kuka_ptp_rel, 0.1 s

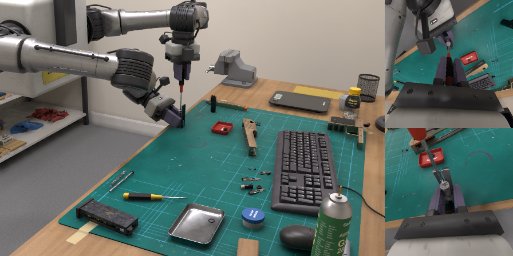R joints 88 -10 -118 107 28 -107 130, 438 109 23, 90 -9 -42, -9 -100 0, 21. L joints 96 35 -84 115 98 -96 -142, 444 110 174, 0 0 -100, 68 73 0, 14. Torso joints 325. Base. Camera 919 -1139 554, -30 87 -38, 94 34 5

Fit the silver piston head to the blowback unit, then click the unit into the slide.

R: GRIP(9.2)
L: GRIP(0.0)
